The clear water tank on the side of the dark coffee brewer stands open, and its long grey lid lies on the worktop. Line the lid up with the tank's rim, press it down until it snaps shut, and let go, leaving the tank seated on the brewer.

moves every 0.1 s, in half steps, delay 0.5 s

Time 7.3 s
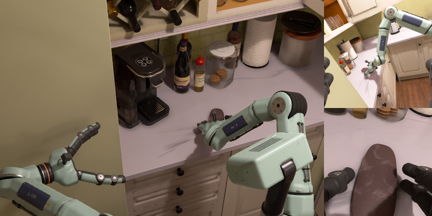C544 R558866611510554584599484498075t500450677i515548678m485548678e603761526 L456760473582519554548530417152t500592677i515409678m485409678e469730383

R500498500m500475494
R498486499499498498500t500527492i500485497m500467493
R496468499499496498500t500524494i500493499
R493448498500494500500t500520495i500499501m500470495
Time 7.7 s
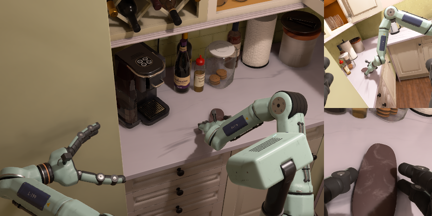C544 R559866611510554583599484498063t500457676i515541678m485544678e603761526 L456760473582519554548530417152t500592677i515409678m485409678e469730383

R490434494502492499500t500514497i500505502m500473496
R485422492502490499500t500510498i500508502m500476496
R481416491502488499500t500507499i500509502m500479497
R475412490501486498500t500506499i500507502m500480497
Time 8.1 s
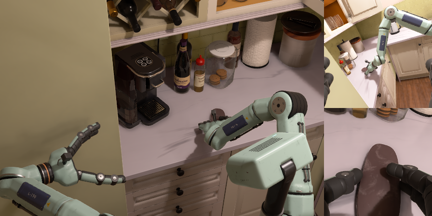C544 R558864610510554583598483500047t500464675i515519673m485548678e604759524 L456760473582519554548530417152t500592677i515409678m485409678e469730383

R470414488501484498500m500480497
R462414483501482498500t500510498i500501500m500477496
R457416481501478498500t500514497i500498499m500477496
R449418479501476498500t500515497i500497499m500477496
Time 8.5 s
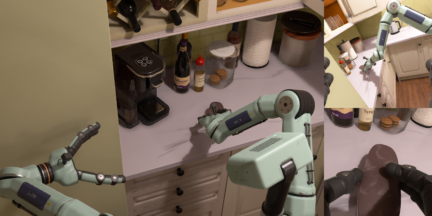C544 R556849609505554584598482506050t500463676i515523675m485548679e608750516 L456760473582519554548530417152t500592677i515409678m485409678e469730383

R444422478503476497500
R439426475503474497500
R434428472503470497500t500514497m500478496e517484472
R434428471503470497500t500513497i500501500m500480497
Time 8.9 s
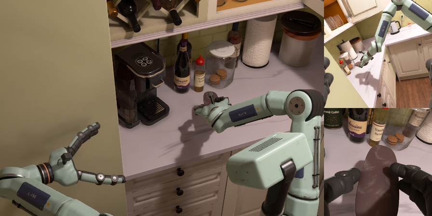C544 R548831606495553585596480518053t500461677i515528676m485546679e612741505 L456760473582519554548530417152t500592677i515409678m485409678e469730383

R432428473503470497500t500512497m500481497
R430430472501470498500i500502501m500480497
R430430474501470498500m500479496
R427436477503472497500t500513497i500499500m500478496
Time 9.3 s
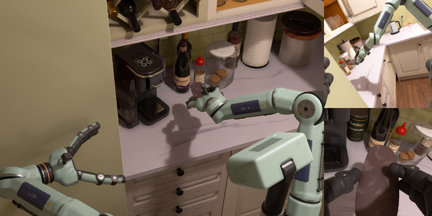C544 R535815601480551583591478535052t500461677i515526676m485546679e615737498 L456760473582519554548530417152t500592677i515409678m485409678e469730383

R422444482505476496500
R416460488505480496500
R414472497505486495500
R414486505505492495500
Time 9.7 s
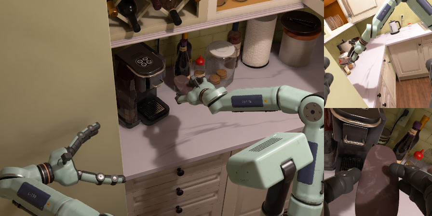C544 R520800595463551578580475554053t500461676i515527676m485546679e616734494 L456760473582519554548530417152t500592677i515409678m485409678e469730383

R415496509505496496500
R424504511503498497500i500501500
R436504509503500497500
R455502508504500499500
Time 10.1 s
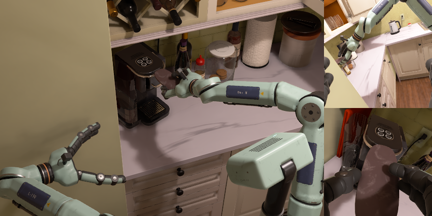C544 R503789591453550573570471566052t500461676i515526676m485546679e609736498 L456760473582519554548530417152t500592677i515409678m485409678e469730383

R471502506504500499500
R487500504
hold
hold
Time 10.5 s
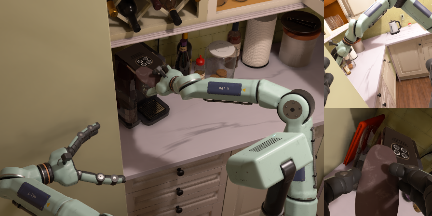C544 R485788593452550572567467567052t500461676i515526676m485546679e596741505 L456760473582519554548530417152t500592677i515409678m485409678e469730383

R499500498
R498500501
R490500509
R481500520501500498500
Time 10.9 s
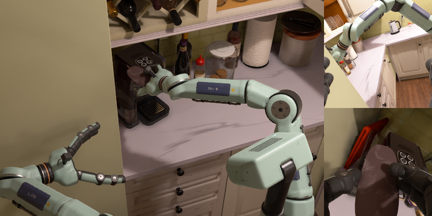C544 R480789594453549573566465566053t500461676i515527676m485546679e592743506 L456760473582519554548530417152t500592677i515409678m485409678e469730383

R470502533503500497500
R461502540503500497500
R458502545503500495500
R457500547503500495500
R455502548505502496500
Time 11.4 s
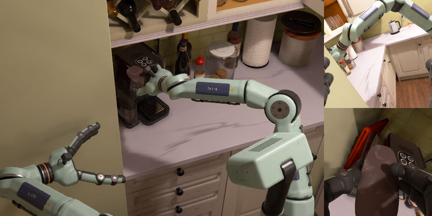C544 R478789595453549573566465566053t500461676i515527676m485546679e590744507 L456760473582519554548530417152t500592677i515409678m485409678e469730383

R455502546505502496500
R455500546505500496500
R456500545505500496500
R463506539
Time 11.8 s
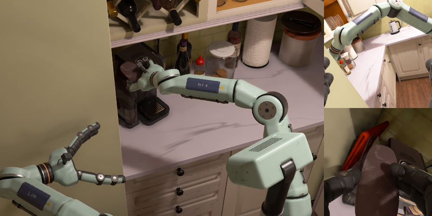C544 R470789604455550574565461566053t500461676i515527676m485546679e579753513 L456760473582519554548530417152t500592677i515409678m485409678e469730383

R469514529504500499500
R478516518
R488518508
R495516504
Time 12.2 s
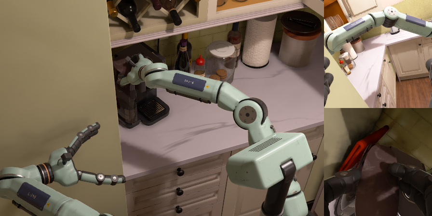C544 R460790614457549576564458564053t500461676i515527676m485546679e565765517 L456760473582519554548530417152t500592677i515409678m485409678e469730383

R496516501
hold
R498502501
hold
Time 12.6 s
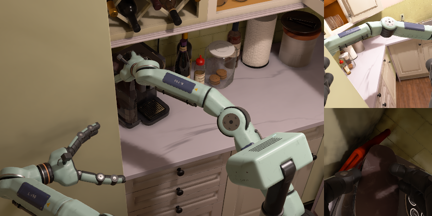C544 R455793620458549576563456564053t500461676i515527676m485546679e557772518 L456760473582519554548530417152t500592677i515409678m485409678e469730383

hold
hold
R502500499t500510498i500499500m500483497
R504496501t500503500i500499500m500494500
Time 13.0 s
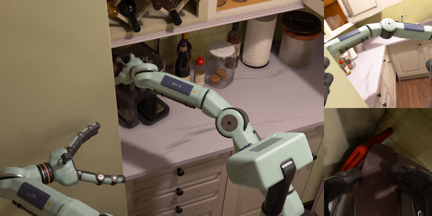C544 R454795620457548577564456563053t500461676i515527676m485546679e557773519 L456760473582519554548530417152t500592677i515409678m485409678e469730383

R502484501t500499500i500501500m500501500
R502472501
R504462501i500502500m500501500
R510458508t500499500i500502500
R521472517499500504500t500497500i500506501m500503500
R533490528500498506500t500493500i500514501m500506499
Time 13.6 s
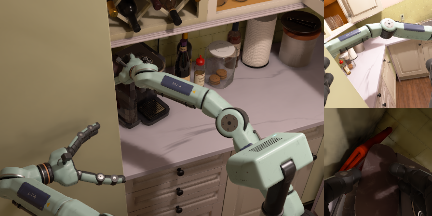C544 R454795620457548577564456563054t500460677i515526676m485546679e557773519 L456760473582519554548530417152t500592677i515409678m485409678e469730383

R543498534500498508500t500491500i500518501m500508499
R540500531500498508500i500515501m500505499
R527502524500496508500m500502500
R517508516502496506500m500499500
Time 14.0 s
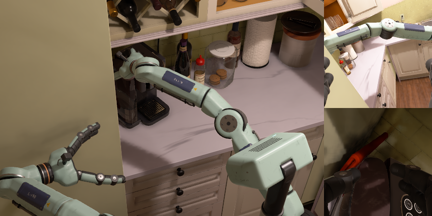C544 R455787621457548576564456563057t500459677i515529676m485547679e557773518 L456760473582519554548530417152t500592677i515409678m485409678e469730383

R509506510m500498500
R503502503501500502500m500497500
Rm500497500
Rm500497500
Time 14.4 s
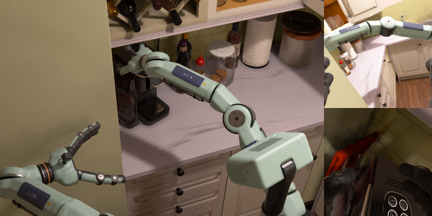C544 R463786627454546576565459564076t500451677i515545677m485554678e564771522 L456760473582519554548530417152t500592677i515409678m485409678e469730383

Rm500497500
hold
hold
R509498489t500498500i500503500m500501500 L509508504494500500500t500498500i500502500m500502500
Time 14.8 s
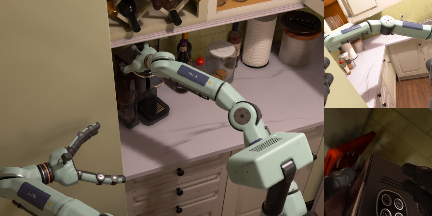C544 R465787630451544576565461565078t500450677i515548678m485553678e568770523 L456760473582519554548530417152t500592677i515409678m485409678e469730383

R522496475t500495500i500506500m500505500 L521520507487500499500t500495500i500505500m500505500
R537492461500498500500t500491500i500509500m500508500 L536532509482500501500t500492500i500508500m500508500
R547492452500496500500t500490500i500510500m500510500 L544540511477500500500t500490500i500510500m500510500
R555492445502492501500m500507500 L551550513471498500500t500490500i500510500m500510500
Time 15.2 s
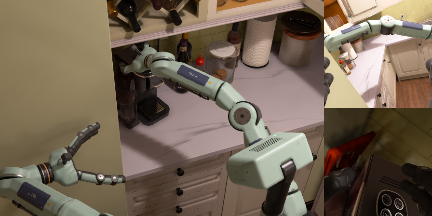C544 R465787630452544576565461565077t500450677i515548678m485550678e568770523 L456760473582519554548530417152t500592677i515409678m485409678e469730383

R563492441502488501500 L558556513469498500500t500491500i500510500m500510500
R570490437502484501500 L564564514468498503500t500493500i500510500m500510500
R578490435503480503500 L570574514466498503500t500494500i500511500m500511500
R581490432503476503500 L573578515466498505500t500494500i500511500m500511500
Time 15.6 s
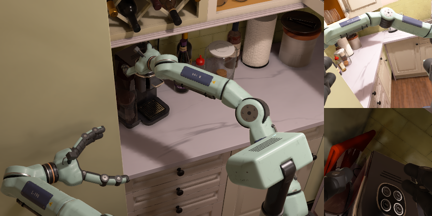C544 R469787625451544576565461565086t500445677i515554678m485554678e576763522 L460764474582523552548523415149t500587677i515415678m485415678e470730382

R583492433503474503500 L573580515467498507500t500494500i500511500m500511500
R586496437503476503500 L570580514469496507500t500493500i500504500m500504500
R590500442502478506500 L570580514471496508500t500492500i500504500m500504500
R594506449502482506500 L569582516472496510500t500491500i500503500m500503500
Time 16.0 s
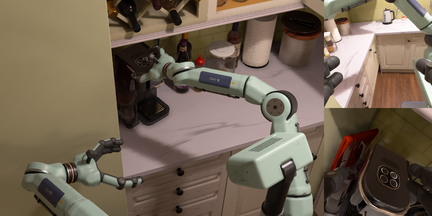C544 R482785612445541573561460569100t500438677i515560678m485560678e595749514 L472777477582534546548503413124t500575677i515428678m485428678e472729381

R598512456500484506500 L569582518472496512500t500499500i500504500m500504500
R598518465500486508500 L568582523474496511500t500503500i500500499m500500499
R600522470498488509500 L567584525477494513500t500501500i500501500m500501500
R602522478498490509500 L564584528479492514500t500496499
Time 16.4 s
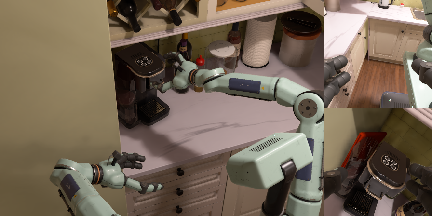C544 R502783597431537562548459578100t500438677i515560678m485560678e621738498 L489796481579549537550481416103t500566677i515440678m485440678e472729383

R602522480498490507500 L561582533481492514500t500487499i500509500m500509500
R603522482498490507500 L559582542483490515500t500499500i500501500m500501500
R601522483498492509500 L555582549484488519500t500501500
R602520484498492509500 L548576560489484520500t500503500i500496500m500496500
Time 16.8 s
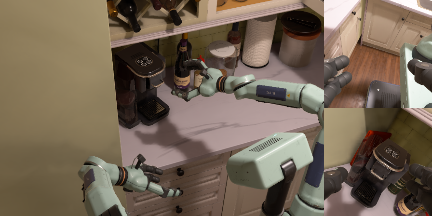C544 R523785587423532555542461582100t500438677i515560678m485560678e632733484 L504815485574561527554469422098t500563677i515443678m485443678e470728392

R598518486498492509500 L538572570493482521500
R586518487498492507500 L523562583500478523500
R572514491499494504500 L507550593504474524500
R554508493499494504500 L492532598510470522500
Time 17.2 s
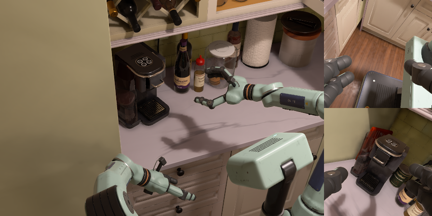C544 R545790582418529549539465585100t500438677i515560678m485560678e636731475 L517833492566572522562464431088t500557677i515447678m485447678e467729409

R538504496 L477518598516470520500
R520504499501498502500 L466506594520470519500
L458498590521470517500
L455492587523468515500
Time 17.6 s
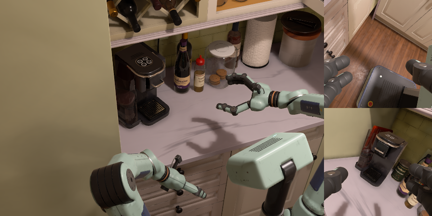C544 R564794578414525545537469588100t500438677i515560678m485560678e639731472 L524848508551582526576472442092t500558677i515444678m485444678e470732429

L453488584522468513500
L450484580522470513500
L447480577524470512500
L446480575525468510500
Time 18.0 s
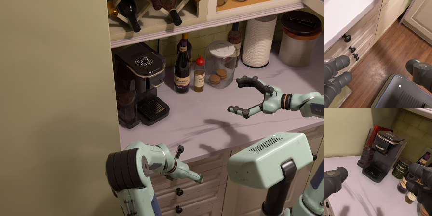C544 R571795577413523543535470588100t500438677i515560678m485560678e639731473 L518852528532584543590488457092t500558677i515444678m485444678e479732437

L447480573525468510500
L447480571525468508500
R502500499 L448480568525470508500
L447480564524470506500
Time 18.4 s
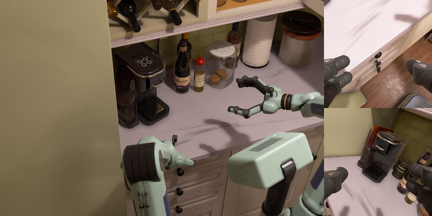C544 R571795577413523543535469588100t500438677i515560678m485560678e639731473 L508849546513578561597501477092t500558677i515444678m485444678e489732443

L449482562524470506500
L451484561526468503500
L452486561526468503500
L455488556526470503500
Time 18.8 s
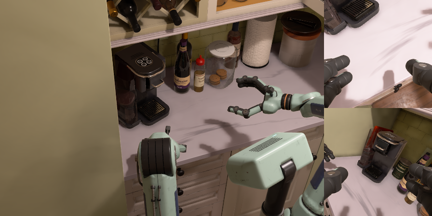C544 R571795577413523543535469588100t500438677i515560678m485560678e639731473 L497845562494567574600508501092t500558677i515444678m485444678e498735450

L458492551523472502500
L463494546521474500500
L469496540519478501500
L479496529515484502500
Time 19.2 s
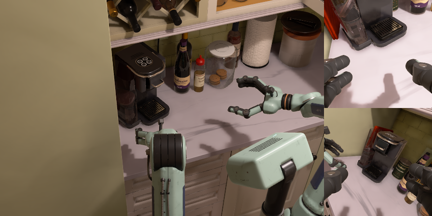C544 R571795577413523543535469588100t500438677i515560678m485560678e639731473 L486842575475553581597508524092t500558677i515444678m485444678e505740459

L484496519511488501500
L491498511
hold
hold
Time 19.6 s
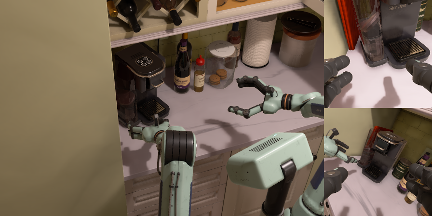C544 R571795577413523543535469588100t500438677i515560678m485560678e639731473 L478840585459540582590503544092t500558677i515444678m485444678e512748469

hold
L494500510t500497500i500502500m500502500
L487502522t500499500i500501500m500501500
L479506537t500492500i500506500m500506500
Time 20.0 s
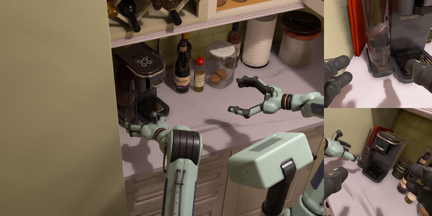C544 R571795577413523543535469588100t500438677i515560678m485560678e639731473 L475839589453534581587500550092t500558677i515444678m485444678e514751472

L473508547t500499500i500501500m500501500
L469508554t500498500i500502500m500502500
L466510559t500488499i500510499m500510499e496542536
L466510559t500499500i500501500m500501500e494544537
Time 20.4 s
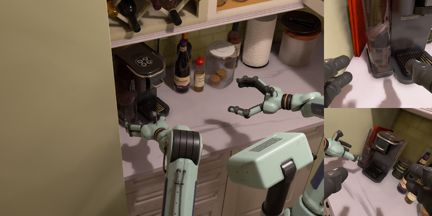C544 R571795577413523543535469588100t500438677i515560678m485560678e639731473 L474839590453534581587500550090t500557677i515444678m485444678e514752473

L470508558i500499500m500499500e489542534
L470504550e487538528
L476504542502500499500e490534524
L480504533e491528519
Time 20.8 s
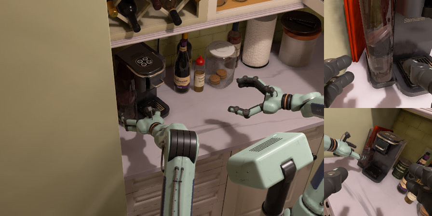C544 R571795577413523543535469588100t500438677i515560678m485560678e639731473 L468841601453535581587500550084t500553677i515447678m485447678e512760480

L483502528e492524515
L484500523500500500500e494522514
L489500520e494516510
L495500512
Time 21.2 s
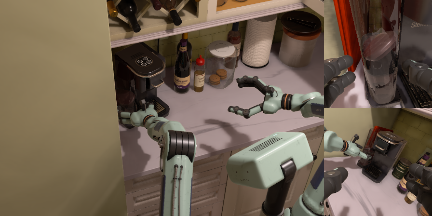C544 R571796577413523543535469588100t500438677i515560678m485560678e639731473 L462843613453534581587500550081t500552677i515449678m485449678e510768486

R500500500
L500498500
hold
hold
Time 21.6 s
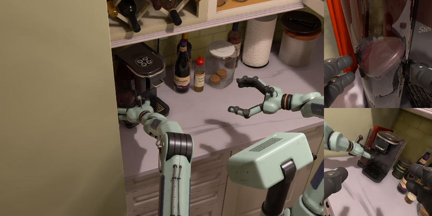C544 R571795577413523543535469588100t500438677i515560678m485560678e639731473 L458843618453534581586500550082t500553677i515449678m485449678e509773489

hold
Lt500496500i500504500m500504500
Lt500493500i500507500m500507500
Lt500490500i500510500m500510500
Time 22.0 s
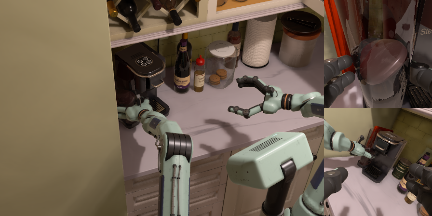C544 R571795577413523543535469588100t500438677i515560678m485560678e640731473 L458843619453534581586500550082t500553677i515449678m485449678e509773489

Lt500489500i500511500m500511500
Lt500496500i500503500m500503500
Lt500485497i500512498m500510498
Lt500473493i500521496m500519496
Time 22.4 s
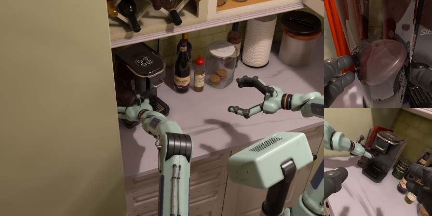C544 R571795577413523543535469588100t500438677i515560678m485560678e640731473 L458843619453534581586500550078t500551677i515450678m485450678e509773489

Lt500468491i500525495m500523495
Lm500523495
Lt500469491i500525495
L499496498
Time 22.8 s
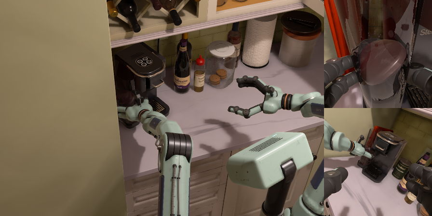C544 R571795577413523543535469588100t500438677i515560678m485560678e640731473 L458843619453534581586500550066t500545677i515456678m485458678e509773489

L499490498
L498482501
L498476501
L500472500
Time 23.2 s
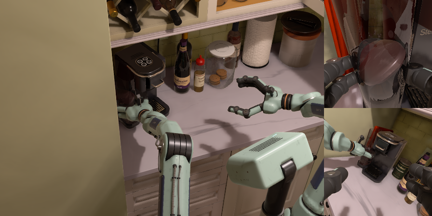C544 R571795577413523543535469588100t500438677i515560678m485560678e640731473 L458843619453534581586500550062t500542676i515457678m485459678e509773489

L501474498
L497476497
L495480495
L495486495
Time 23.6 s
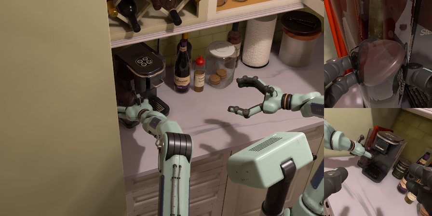C544 R571796577413523543535469588100t500438677i515560678m485560678e640731473 L458842619453535581586500550062t500542676i515457678m485458678e509772489

L497490497
L499492498503500503500
hold
hold
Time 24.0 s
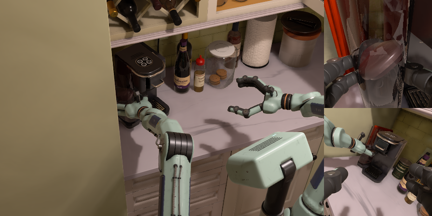C544 R571795577413523543535469588100t500438677i515560678m485560678e640731473 L457839619453535581586500550062t500542676i515457679m485458678e509770488

hold
hold
hold
L501492498
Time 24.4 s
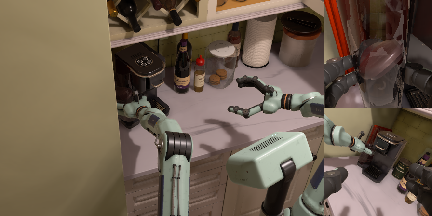C544 R571796577413523543535469588100t500438677i515560678m485560678e640731473 L456838619453535581587500550062t500542676i515457679m485458678e508770487

L501490498
hold
hold
hold
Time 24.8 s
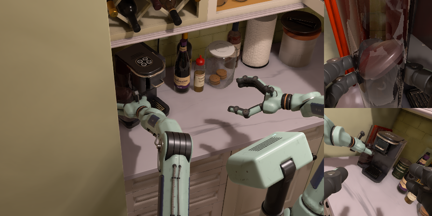C544 R571796577413523543535469588100t500438677i515560678m485560678e640731473 L456838619453535581587500550062t500542676i515457679m485458678e508770488

L497494497505500503500
L495494495
L490496494505498503500
L493496496505498505500
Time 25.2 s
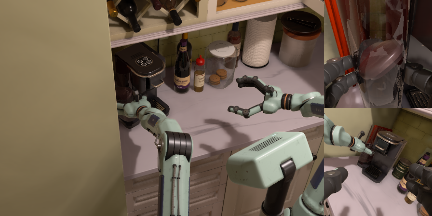C544 R571796577413523543535469588100t500438677i515560678m485560678e640731473 L456838619453534581587500550062t500542676i515457679m485458678e509770487

L492496494505500505500
L490494494505500505500
L488494495
L493494496505500503500
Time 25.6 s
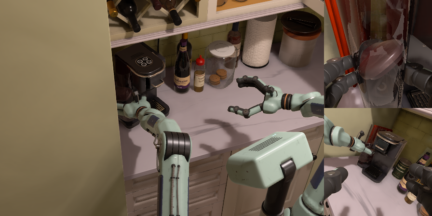C544 R571796577413523543535469588100t500438677i515560678m485560678e640731473 L455838618452533582586500550062t500542676i515457679m485458678e507770487

L493494496507500504500
L490494494
L490496494505498503500
L495494495505498503500
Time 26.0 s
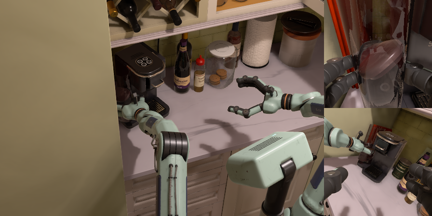C544 R571796577413523543535469588100t500438677i515560678m485560678e640731473 L453838618451530582586501551062t500542676i515457679m485458678e505770488

L503494497
L512492497503500503500
L515494496
L517494495
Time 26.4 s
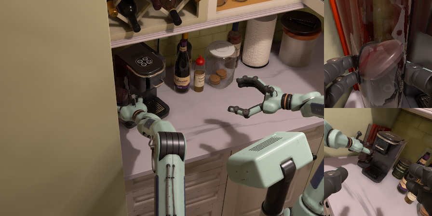C544 R571796577413523543535469588100t500438677i515560678m485560678e640731473 L451838617451527583586501551062t500542676i515457679m485458678e503770488

L515494496
L512494497
L508494498
hold
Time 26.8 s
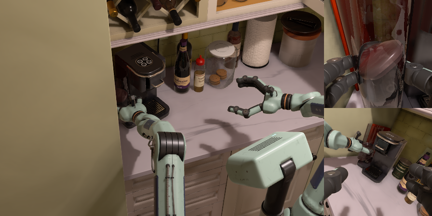C544 R571796577413523543535469588100t500438677i515560678m485560678e640731473 L452838617450525583586501552062t500542676i515457679m485458678e504770488

hold
hold
R499498496501498498500 L505494488
R498500492505496495500 L510494476
